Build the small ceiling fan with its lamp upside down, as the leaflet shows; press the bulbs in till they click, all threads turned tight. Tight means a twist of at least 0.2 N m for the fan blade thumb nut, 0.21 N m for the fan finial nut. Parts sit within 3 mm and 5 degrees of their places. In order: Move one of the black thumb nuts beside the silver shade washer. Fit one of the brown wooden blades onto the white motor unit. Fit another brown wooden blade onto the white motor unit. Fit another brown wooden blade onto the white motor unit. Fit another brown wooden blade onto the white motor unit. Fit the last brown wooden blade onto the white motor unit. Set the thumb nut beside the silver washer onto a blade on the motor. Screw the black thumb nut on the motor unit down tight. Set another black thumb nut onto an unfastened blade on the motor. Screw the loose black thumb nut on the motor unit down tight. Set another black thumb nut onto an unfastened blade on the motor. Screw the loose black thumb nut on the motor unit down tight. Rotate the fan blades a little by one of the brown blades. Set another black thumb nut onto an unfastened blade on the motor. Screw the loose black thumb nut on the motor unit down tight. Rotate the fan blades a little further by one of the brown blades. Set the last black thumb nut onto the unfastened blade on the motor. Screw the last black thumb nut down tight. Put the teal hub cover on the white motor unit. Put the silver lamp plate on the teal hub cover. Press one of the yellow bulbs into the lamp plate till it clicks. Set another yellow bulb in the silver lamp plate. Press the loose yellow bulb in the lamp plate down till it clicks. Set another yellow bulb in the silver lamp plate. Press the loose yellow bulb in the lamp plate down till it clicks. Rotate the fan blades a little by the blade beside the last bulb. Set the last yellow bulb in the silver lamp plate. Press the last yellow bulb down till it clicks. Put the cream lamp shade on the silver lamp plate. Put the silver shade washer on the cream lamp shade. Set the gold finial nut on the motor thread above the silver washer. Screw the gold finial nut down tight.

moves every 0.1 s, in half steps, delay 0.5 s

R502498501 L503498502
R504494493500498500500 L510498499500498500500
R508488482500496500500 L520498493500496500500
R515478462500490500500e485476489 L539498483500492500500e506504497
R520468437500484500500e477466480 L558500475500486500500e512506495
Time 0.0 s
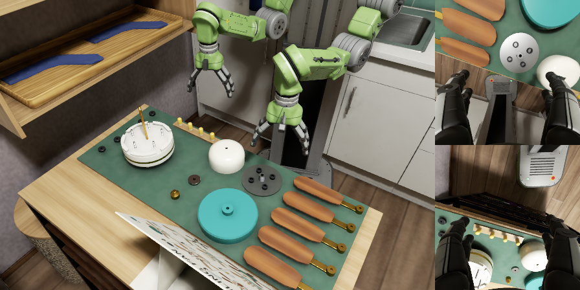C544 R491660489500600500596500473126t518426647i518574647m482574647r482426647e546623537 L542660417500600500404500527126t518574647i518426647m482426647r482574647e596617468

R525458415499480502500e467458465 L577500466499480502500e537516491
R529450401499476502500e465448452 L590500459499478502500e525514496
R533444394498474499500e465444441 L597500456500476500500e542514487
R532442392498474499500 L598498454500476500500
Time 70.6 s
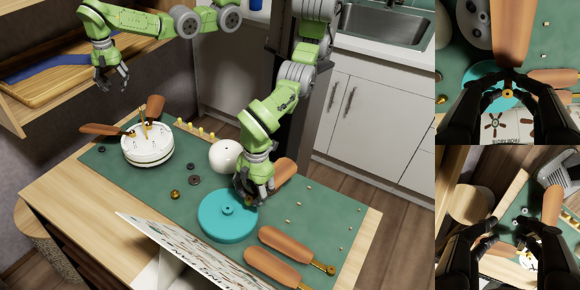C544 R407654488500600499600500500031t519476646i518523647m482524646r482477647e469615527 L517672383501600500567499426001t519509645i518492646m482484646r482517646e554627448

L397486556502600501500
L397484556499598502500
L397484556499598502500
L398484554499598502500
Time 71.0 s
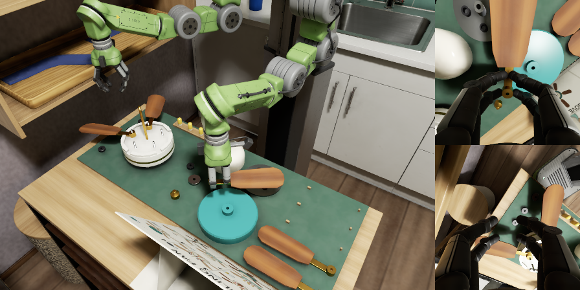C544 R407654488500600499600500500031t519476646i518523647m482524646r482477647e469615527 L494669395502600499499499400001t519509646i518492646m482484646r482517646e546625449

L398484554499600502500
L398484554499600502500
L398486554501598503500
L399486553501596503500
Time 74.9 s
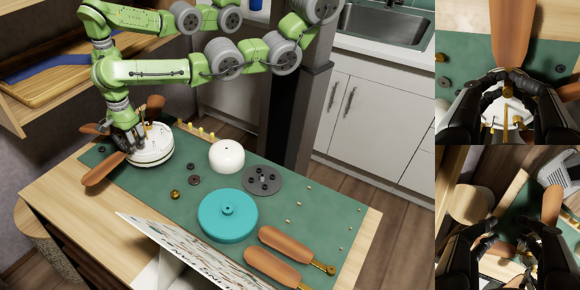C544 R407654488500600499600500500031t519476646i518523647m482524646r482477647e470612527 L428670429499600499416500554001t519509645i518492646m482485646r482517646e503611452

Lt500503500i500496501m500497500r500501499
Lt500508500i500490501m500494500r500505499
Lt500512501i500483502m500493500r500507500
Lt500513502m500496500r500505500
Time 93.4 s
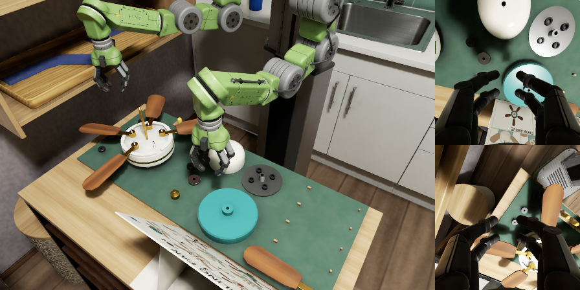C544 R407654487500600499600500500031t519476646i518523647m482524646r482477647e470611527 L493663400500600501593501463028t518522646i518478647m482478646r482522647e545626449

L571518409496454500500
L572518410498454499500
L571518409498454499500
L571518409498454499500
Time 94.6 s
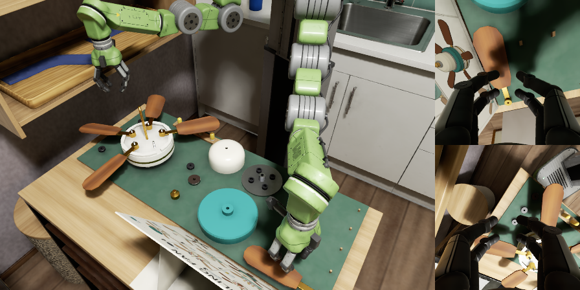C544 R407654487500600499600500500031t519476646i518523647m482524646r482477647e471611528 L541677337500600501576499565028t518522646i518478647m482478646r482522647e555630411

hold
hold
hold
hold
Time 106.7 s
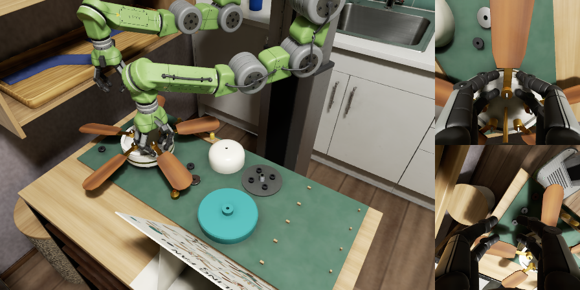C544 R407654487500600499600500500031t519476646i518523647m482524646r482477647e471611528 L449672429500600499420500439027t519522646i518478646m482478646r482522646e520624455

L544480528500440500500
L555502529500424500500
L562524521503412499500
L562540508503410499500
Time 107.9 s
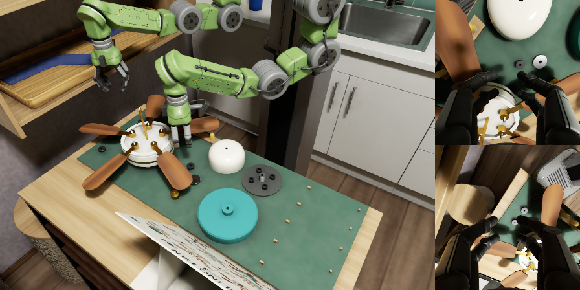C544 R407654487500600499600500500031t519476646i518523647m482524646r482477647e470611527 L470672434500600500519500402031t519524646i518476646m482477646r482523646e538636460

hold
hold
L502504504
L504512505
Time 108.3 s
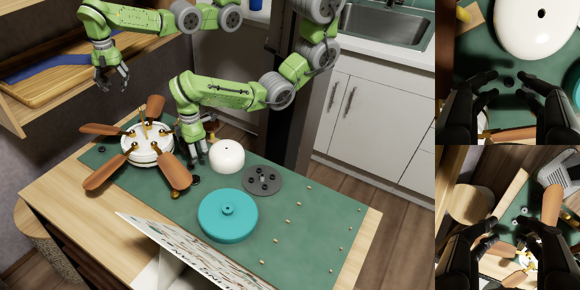C544 R407654487500600499600500500031t519476646i518523647m482524646r482477647e470611527 L477683428500600500551500414031t519524646i518476646m482477646r482523646e543645460

L504522505498502499500e503504502
L503528502e505506503
L503528502500500500500
L503520502
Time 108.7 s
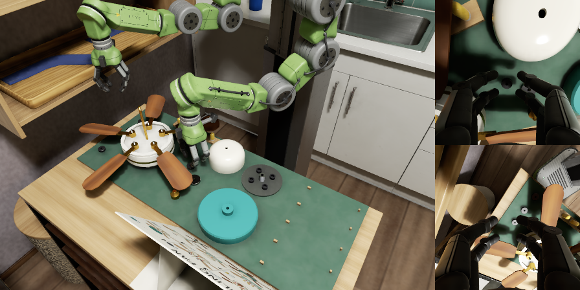C544 R407654487500600499600500500031t519476646i518523647m482524646r482477647e470611527 L477683428500600500553500415031t519524646i518476646m482477646r482523646e543645460

L502508501
hold
hold
Lt500498500i500502500m500502500r500498500
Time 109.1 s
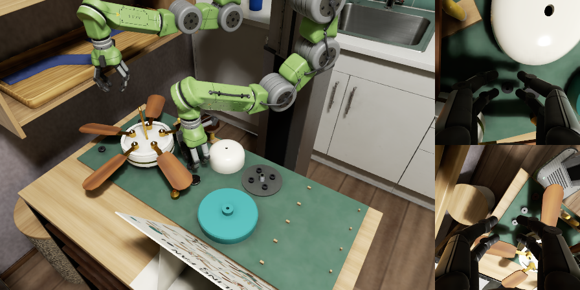C544 R407654487500600499600500500031t519476646i518523647m482524646r482477647e471611527 L478688429500600499552499415031t519524646i518476646m482477646r482523646e545646461

Lt500496500i500505500m500504500r500495500
Lt500496500m500504500
Lt500496500i500504500m500504500r500495500
Lt500496500i500505500m500504500r500495500
Lt500496500m500501500r500499500
L502500501t500496500i500505500m500499500r500501500
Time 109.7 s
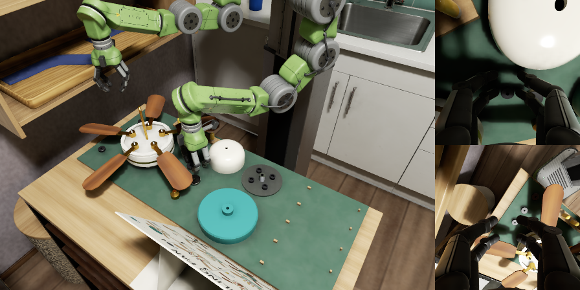C544 R407654487500600499600500500031t519476646i518523647m482524646r482477647e470611527 L478691429500600500552500415031t519523646i518477646m482477646r482523646e545648461

Lt500496500i500505500
Lt500496500i500505500
Lt500496500i500505500
Lt500496500i500505500m500501500
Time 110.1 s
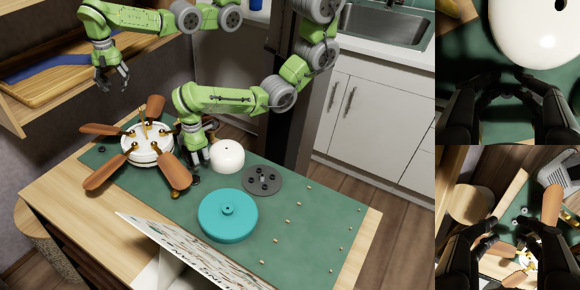C544 R407654487500600499600500500031t519476646i518523647m482524646r482477647e470611527 L478691429500600500552500415020t519518646i518482646m482481647r482518647e545648461

Lt500496500i500505500
Lt500496500i500505500
Lt500496500i500504500
Li500501500m500501500r500499500
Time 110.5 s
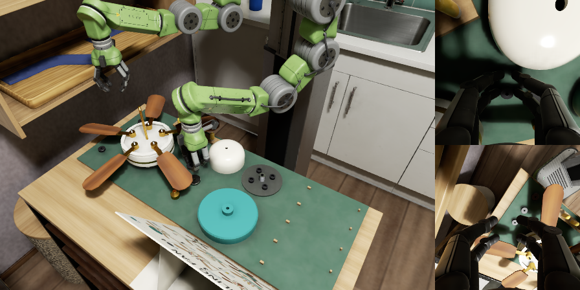C544 R407654487500600499600500500031t519476646i518523647m482524646r482477647e470611527 L478691429500600500552500415009t519513646i518488646m482480647r482519647e545648461

Lt500497498i500506497m500507498r500492498
Lt500497498i500507497m500508498
Lt500499498i500505497m500505498r500495498
Lt500498499
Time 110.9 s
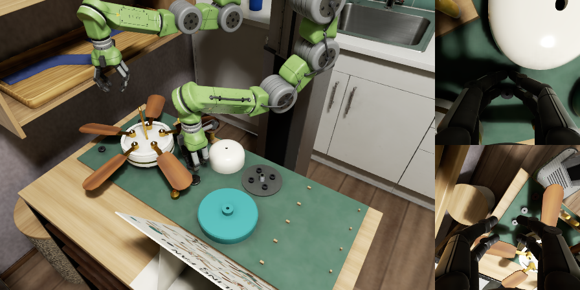C544 R407654487500600499600500500031t519476646i518523647m482524646r482477647e470611527 L478691429500600500552500415000t519508646i518493647m482480647r482519647e545648461

Lt500498499i500504498
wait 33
L502492501
L502484501
L500470500
L497454501500502500500
L489436503500506500500
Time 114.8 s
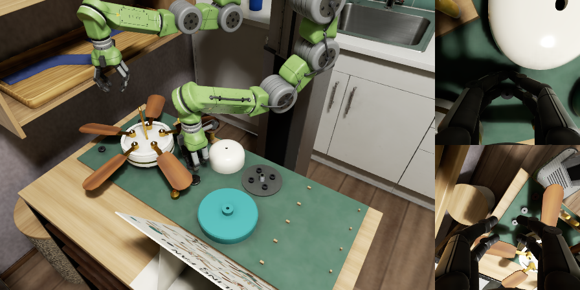C544 R407654487500600499600500500031t519476646i518523647m482524646r482477647e470611527 L478691429500600500552500415000t519508646i518495646m482481646r482518646e545648461

L477426508500510500500
L460420509500516500500
L443422511501522498500
L428438517501528498500
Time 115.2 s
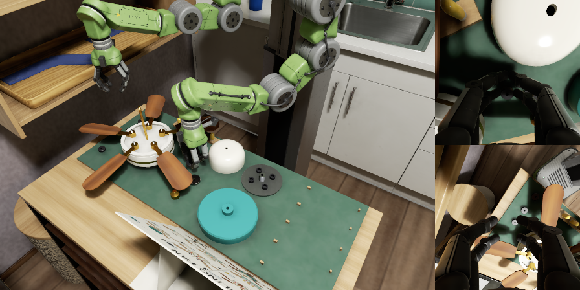C544 R407654487500600499600500500031t519476646i518523647m482524646r482477647e470611527 L478686429500600500552500415000t519508646i518495646m482481646r482518646e545646461

L421456517500530500500
L428480517499528502500
L442498513499524502500
L463508509499516502500
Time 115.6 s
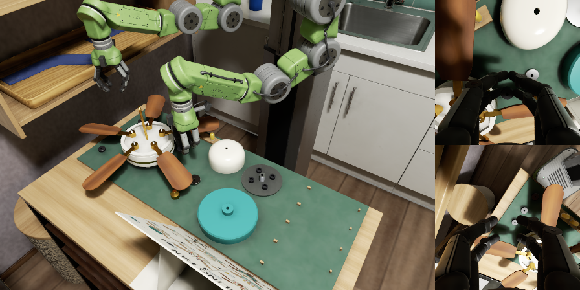C544 R407654487500600499600500500031t519476646i518523647m482524646r482477647e470611527 L471670430500600500544500410000t519508646i518495646m482481646r482518646e539637459

L481510505501508503500
L495508501
hold
Lt500498499
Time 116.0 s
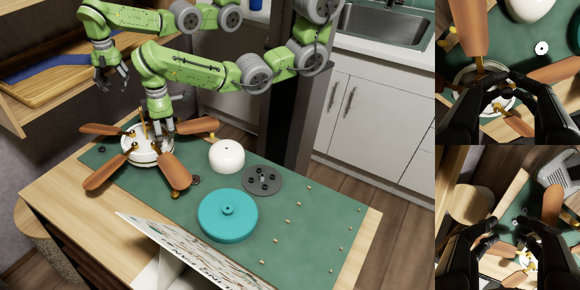C544 R407654487500600499600500500031t519476646i518523647m482524646r482477647e471611527 L455663433501600500524499403000t519508646i518495646m482481646r482518646e525626457

hold
hold
L502498501
hold
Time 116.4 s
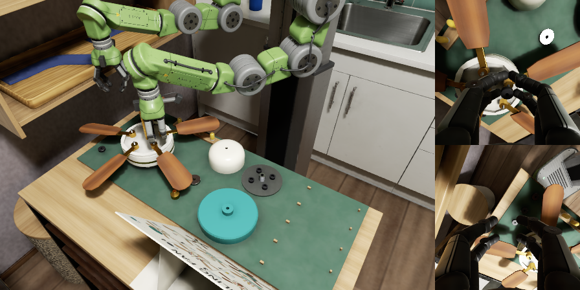C544 R407654487500600499600500500031t519476646i518523647m482524646r482477647e471611528 L450665434501600500519500402000t519508646i518495646m482481646r482518646e520627457

L504500500
L505506499
L505510499
L504510500e501502498
L504508500e500498500
Le498500499
hold
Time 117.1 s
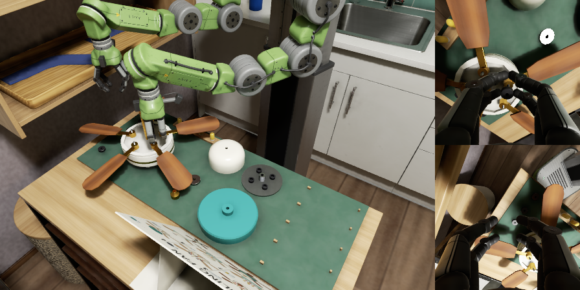C544 R407654487500600499600500500031t519476646i518523647m482524646r482477647e471611528 L450665434500600500519500402000t519508646i518495646m482481646r482518646e520627457

hold
hold
hold
L502504501
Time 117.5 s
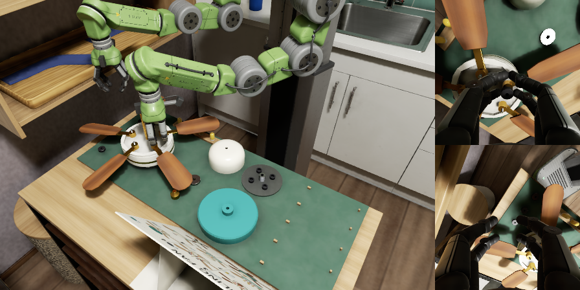C544 R407654487500600499600500500031t519476646i518523647m482524646r482477647e471611528 L451667434500600500519500402000t519508646i518495646m482482646r482518646e521628457

L503508499500508500500
L502506492500542500500
L502502488500578500500
L500500484500596500500
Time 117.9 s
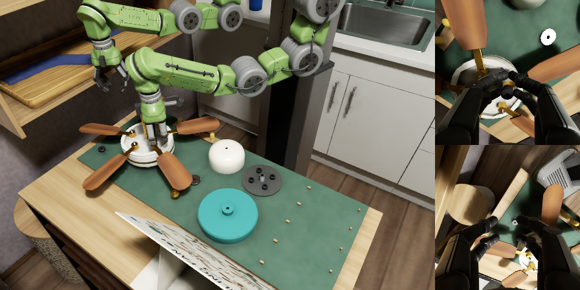C544 R407654487500600499600500500031t519476646i518523647m482524646r482477647e471611528 L451667434500600500519500402000t519508646i518495646m482482646r482518646e521628457

L497500485500600500500
L495498485499600502500
L491500488499600502500r500495499
L489500491500600500500
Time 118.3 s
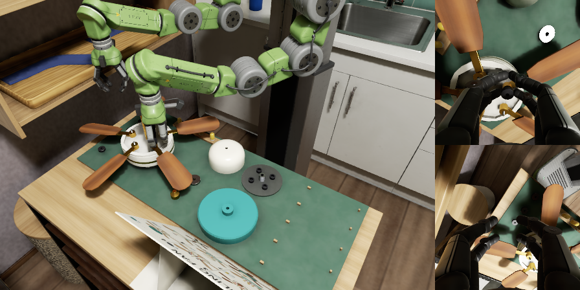C544 R407654487500600499600500500031t519476646i518523647m482524646r482477647e471611528 L451669433500600500506500400000t519508646i518495646m482482646r482518646e521628456

L488498493498600499500
L487498495500600500500
L485500498500600500500
L485498503499600502500m500504499
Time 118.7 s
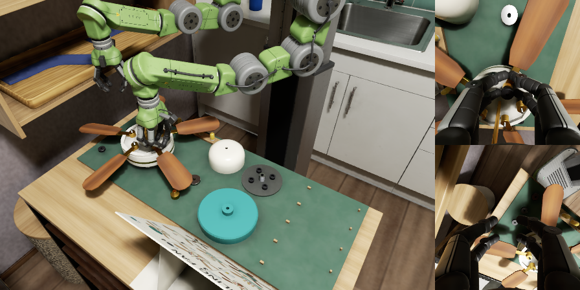C544 R407654487500600499600500500031t519476646i518523647m482524646r482477647e471611528 L450669430500600500438500422000t519508646i518495646m482482646r482518646e521625455

L486498504499594502500i500503498
L494498503500558500500t500503500i500498500m500502500r500498499
Lt500511501i500488501m500498500r500502500
L502500501499502502500t500515501i500483501m500495500r500505500
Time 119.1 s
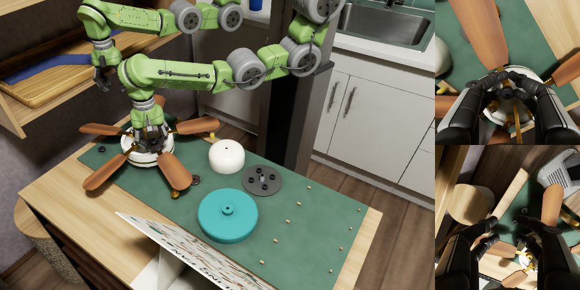C544 R407654487500600499600500500031t519476646i518523647m482524646r482477647e471611528 L447669428500600500401500485000t519508646i518495646m482482646r482518646e518620454

Li500484500m500495500r500505500
Lt500507500i500490500
hold
Lt500501500
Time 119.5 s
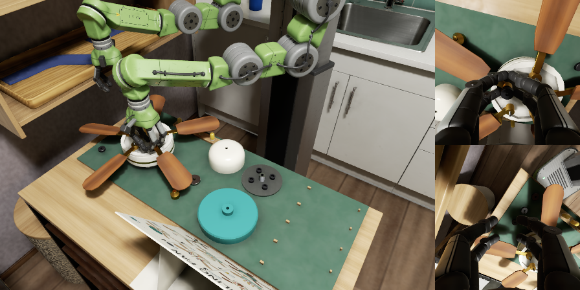C544 R407654487500600499600500500031t519476646i518523647m482524646r482477647e471611528 L444669428500600500411500545000t519508646i518494646m482481646r482518646e516616454

hold
hold
L510498499500452500500e501502498
L517500498500404500500e507510500
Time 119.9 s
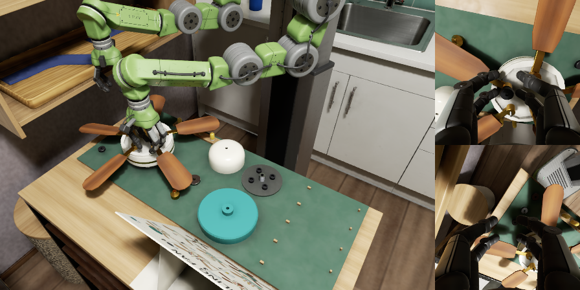C544 R407654487500600499600500500031t519476646i518523647m482524646r482477647e471611528 L443669429500600499411500546029t519523647i518478646m482477646r482523646e516616454

L521500500502384501500
L521500503502382501500
L521502507500382500500
L517502510500382500500
L514500515500384500500
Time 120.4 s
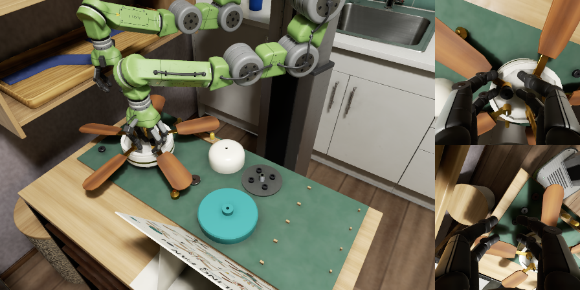C544 R407654487500600499600500500031t519476646i518523647m482524646r482477647e471611528 L444669428500600499403500523032t519524647i518476646m482476646r482524646e517617454

L512500516501382498500t500497500i500503500m500502500r500498500
L508500518501382498500t500495500i500505500m500504500r500495500
L504498516500390500500t500495500m500504500
L503498511500428500500t500495500i500505500m500504500r500495500
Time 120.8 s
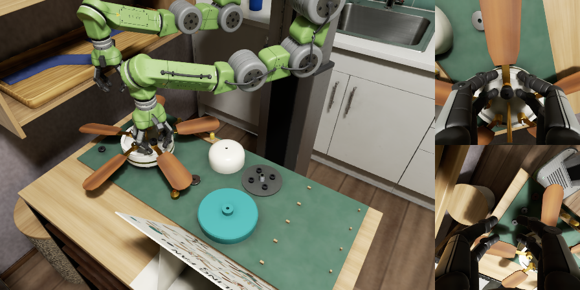C544 R407654487500600499600500500031t519476646i518523647m482524646r482477647e471611528 L448670429500600500420499440032t519524647i518476646m482476646r482524646e520622455

L502500504500476500500i500504500m500504500r500496500
L501500494500538500500t500499500i500501500m500501500r500499500
L501498487500590500500t500493497i500510496m500510496r500489496
L500498484500614500500t500485493i500521490m500523490r500476489
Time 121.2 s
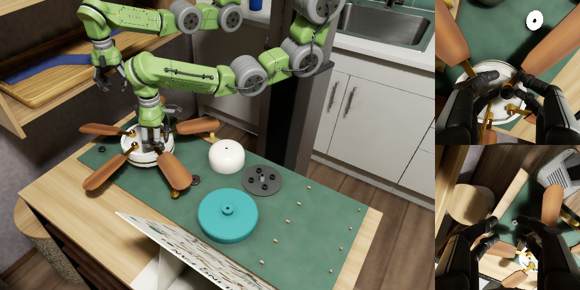C544 R407654487500600499600500500031t519476646i518523647m482524646r482477647e471611528 L450670432500600500484500401027t519521647i518478647m482477646r482522646e521627456

L496498484500618500500t500479489i500530484m500533483r500468483
L492498486500618500500t500485492i500521488m500531484
L488496489500618500500t500492497i500511495m500525489r500475489
L486496492500618500500t500510504i500487506m500502501r500500501
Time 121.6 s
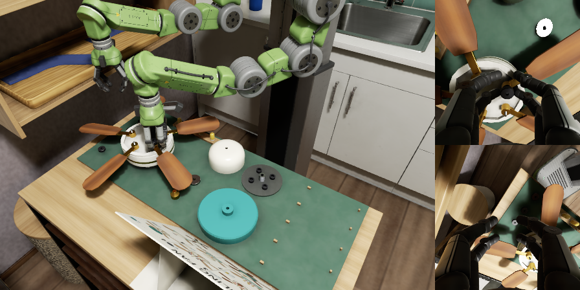C544 R407654487500600499600500500031t519476646i518523647m482524646r482477647e471611527 L450670433500600499494499400018t519517647i518483646m482480647r482519647e521629456

L487496495499618502500i500486506
L485498498499618502500t500509503i500488505m500503501r500499501
L485500503500610500500t500507501i500491502m500501500r500502501
Re497502498 L491500504500574500500t500509501i500490501m500496500r500507501e491476499
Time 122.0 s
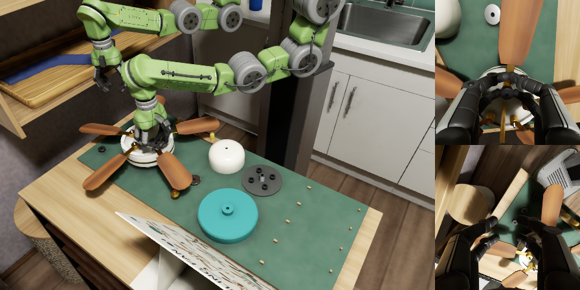C544 R407654487500600499600500500031t519476646i518523647m482524646r482477647e471611528 L448670430500600500420500441000t519507642i518496641m482482645r482516645e520624455

L499498502500526500500i500492500m500496499r500508500
L510498499499462502500i500495500m500496499r500505499
L518500497499408502500t500501500i500499500r500501499
L522500499502386501500m500499500
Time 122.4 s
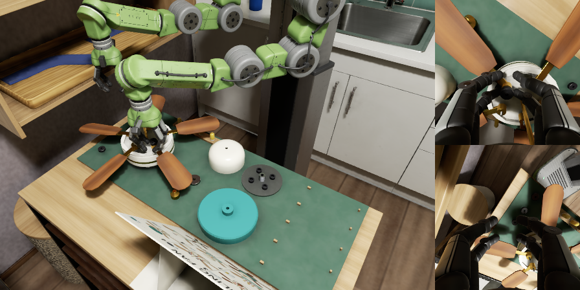C544 R407654487500600499600500500031t519476646i518523647m482524646r482477647e471611528 L444670429500600500403500523016t519516646i518484646m482480648r482518647e517618454

L520498502502382501500
L519500506500382500500
L517498510500382500500
L514500515500382500500
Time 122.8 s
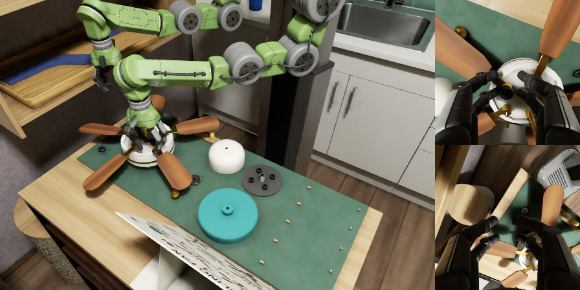C544 R407654487500600499600500500031t519476646i518523647m482524646r482477647e471611527 L444670429500600499403500524033t519524647i518476647m482476647r482525647e517616454

L512498516500382500500t500497500i500503500m500503500r500497500
L509500517501382498500t500495500i500506500m500505500r500495500
L504500516500390500500t500495500m500505500r500495500
L502498513500428500500t500495500i500506500m500505500r500495500
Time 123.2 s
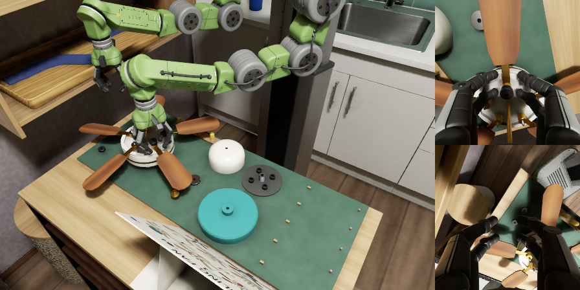C544 R407654487500600499600500500031t519476646i518523647m482524646r482477647e471611527 L448670429500600500420500441032t519524647i518476647m482476647r482524647e520622455

L501498505500476500500t500497499i500505498m500505498r500495498
L501498494500538500500t500488496i500518493m500518493r500482493
L502498485500590500500t500479490i500530484m500532484r500468484
L498498483500614500500t500476486i500533479m500539477r500462477
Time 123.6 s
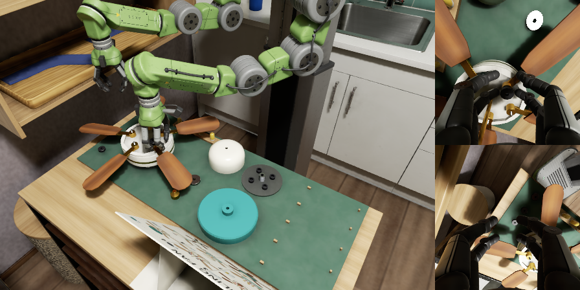C544 R407654487500600499600500500031t519476646i518523647m482524646r482477647e470611527 L450670433500600500494500400025t519521647i518480647m482479647r482521647e521627456

L496498484500618500500t500508504i500488506m500502501r500499501
L492496486500618500500t500509504i500486506
L489496487500618500500t500509504i500486506
L486498492500618500500m500504499
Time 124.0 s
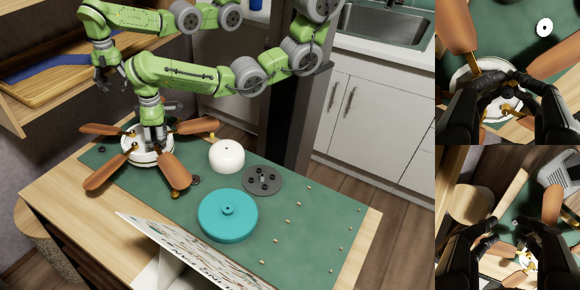C544 R407654487500600499600500500031t519476646i518523647m482524646r482477647e470611527 L450670433500600499494499400003t519511644i518492643m482482646r482518646e521629457

L486500497500618500500i500497501m500505499r500497500
L485498498499618502500m500506498
L487500502499610502500t500502500i500497500m500503498r500500499
L492498502499574502500t500507500i500493500m500498498r500505499
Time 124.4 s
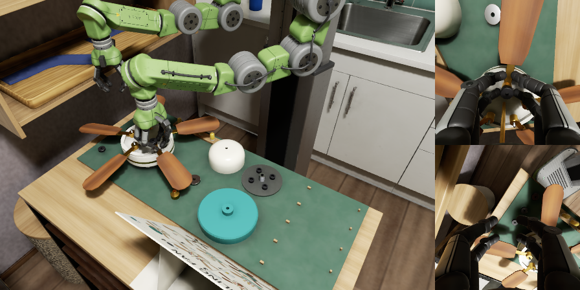C544 R407654487500600499600500500031t519476646i518523647m482524646r482477647e471611527 L448670430500600500427500432006t519513645i518491644m482481647r482518647e520624455

L497498501500526500500i500493500m500497499r500506499
Re497502498 L507500500500462500500m500496499r500506499e503500499
L517500498500410500500r500503500
L521498500500386500500m500498500r500501500
